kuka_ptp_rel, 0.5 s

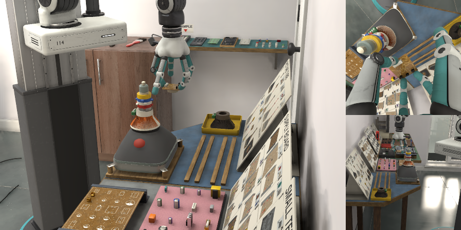R joints -19 28 111 0 40 -23, 528 167 271, 0 0 -100, 74 67 1, 51, tips 0 -32 146, 96 -31 141, 19 28 147, -19 28 147, -101 -33 140. Torso joints 809. Base. Camera 1675 -618 710, -77 52 -37, 57 82 -2

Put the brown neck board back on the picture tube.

PTP_REL {A1 5.87, A2 -12.69, A3 8.41, A4 0.17, A5 4.01, A6 -6.50}
GRIP(36.1)
SET_thumb({thumb_x 0.0, thumb_y 4.5, thumb_z -2.1})
SET_index({index_x -4.1, index_y 1.4, index_z 2.5})
SET_middle({middle_x -2.1, middle_y -2.5, middle_z -1.5})
SET_ring({ring_x 1.6, ring_y -2.0, ring_z -1.0})
SET_little({little_x 2.9, little_y 0.3, little_z 1.6})
